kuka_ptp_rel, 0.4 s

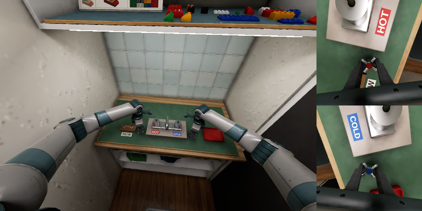R joints 48 27 -65 76 54 -83 -25, 643 -200 39, 0 1 -100, 93 -38 0, 37. L joints 53 27 -74 74 60 -79 -24, 647 191 38, -1 -1 -100, -93 -36 1, 37. Torso joints 932. Base. Camera 140 8 821, 71 7 -70, 9 -100 0

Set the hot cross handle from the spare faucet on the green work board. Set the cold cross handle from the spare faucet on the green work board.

R: PTP_REL {A1 0.54, A2 -0.08, A3 -1.41, A4 -0.98, A5 0.74, A6 1.12, A7 -0.07}
R: GRIP(59.6)
L: PTP_REL {A1 -0.21, A2 -0.43, A3 -0.08, A4 -1.10, A5 -0.05, A6 0.57, A7 -0.59}
L: GRIP(59.7)
